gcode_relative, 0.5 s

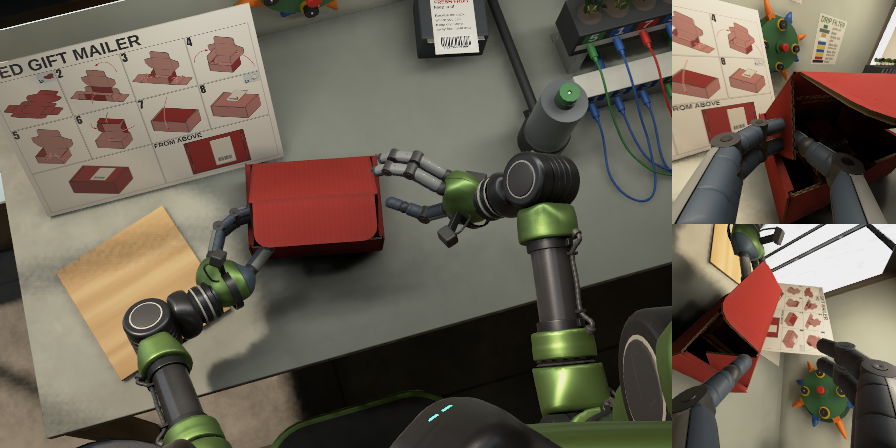R 469 -109 1020, 53 78 -32, 37 12 92, 71, tips 0 -45 146, 12 43 147, -12 43 147. L 510 103 913, 82 -53 -20, -55 -84 0, 0, tips 0 9 144, 12 -7 145, -12 -5 145. Base. Camera 88 78 2168, 29 -8 -95, -27 -96 0

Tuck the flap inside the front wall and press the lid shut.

T1 G91 G1 X13.0 Y40.5 Z7.7 A-28.5 B-15.9 C33.2 S79.3
T1 M100 (thumb) 0.0 -3.4 -1.0
T1 M100 (index) 0.0 1.6 0.0
T1 M100 (middle) 0.0 2.9 -0.9
T2 G91 G1 X0.3 Y0.0 Z-0.2
